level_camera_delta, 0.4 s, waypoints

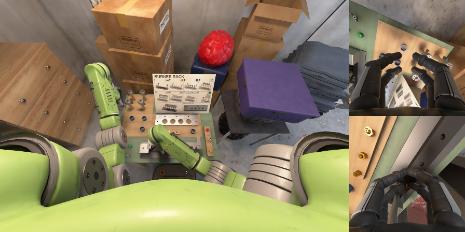R -76 758 175, 0 100 1, 56 1 -83, 0, tips 18 -5 145, 18 7 145, -18 13 145, -18 -12 145. L -340 620 412, 0 100 0, -34 0 94, 22, tips 18 19 146, 18 -19 146, -18 -19 146, -18 19 146. Base. Head 0 62. Camera 808, 0 88 47, 100 0 0

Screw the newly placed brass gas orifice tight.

R502500485499603499500t500503499i500495498m500486494r500514494 L500500500500500500501t500500500i500500500m500500500r500500500 B500500500
